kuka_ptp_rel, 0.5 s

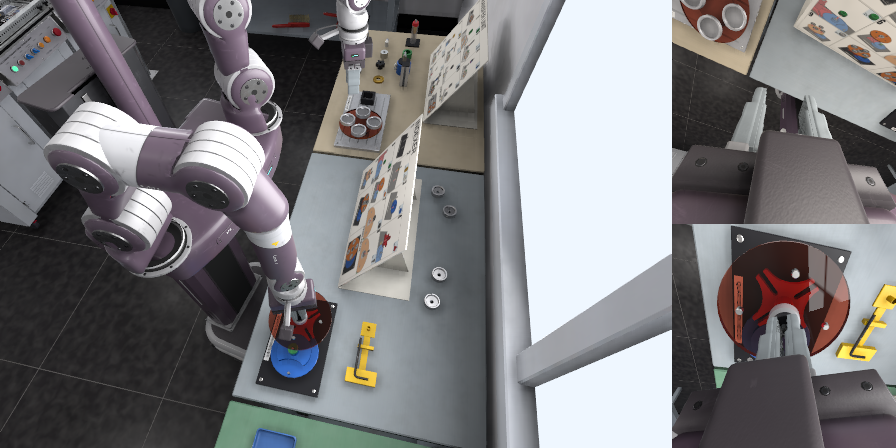R joints -11 16 62 101 -37 0 -73, 302 -141 905, 1 0 -100, 85 52 1, 9. L joints 52 -3 22 123 0 38 -25, 228 402 1131, 0 -1 -100, 45 -89 1, 38. Torso joints 825. Base. Camera 520 -375 1737, -23 50 -84, 93 38 -3

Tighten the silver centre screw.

R: PTP_REL {A1 0.06, A2 -2.37, A3 3.00, A4 -1.85, A5 28.33, A6 1.17, A7 30.30}
R: GRIP(0.0)
